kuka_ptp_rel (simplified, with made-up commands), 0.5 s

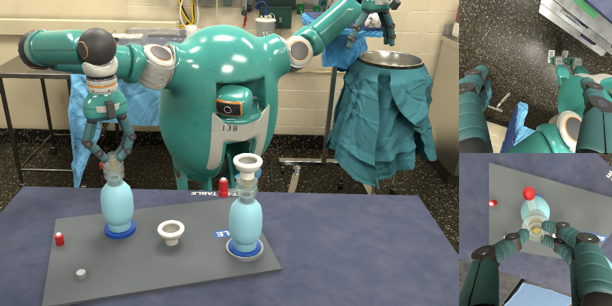R joints 77 103 -49 103 -71 99 109, 390 -444 208, 1 2 -100, -10 100 2, 15, tips 0 -17 144, 12 17 146, -12 15 146. L joints 41 123 12 111 -42 111 -51, 256 357 360, 0 -1 -100, 0 -100 1, 126, tips 0 75 145, 12 -74 147, -12 -74 147. Torso joints 466. Base. Camera 1297 -594 647, -81 39 -44, 43 91 1

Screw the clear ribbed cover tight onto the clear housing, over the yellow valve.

R: PTP_REL {A1 -0.19, A2 0.10, A3 0.09, A4 -0.33, A5 0.22, A6 -0.10, A7 13.46}
R: GRIP(11.8)
